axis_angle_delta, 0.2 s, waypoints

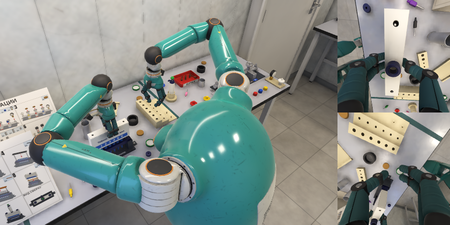R 367 -199 192, 1 0 -100, -99 -13 -1, 23, tips 0 -20 146, 12 20 146, -12 19 146. L 429 31 157, -1 2 -100, 94 -34 -2, 26, tips 0 21 145, 12 -21 146, -12 -21 146. Base. Camera -146 509 924, 38 -63 -67, -84 -55 4

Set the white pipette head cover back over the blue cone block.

right gripper: 2.3; thumb: 0.0 0.0 0.0; index: 0.0 0.0 0.0; middle: 0.0 0.0 0.0
left position: 0.0 0.0 -0.9; gripper: 1.1; thumb: 0.0 -2.5 -1.1; index: 0.0 2.1 -0.8; middle: 0.0 2.1 -0.8
base: 0.0 0.0 0.0
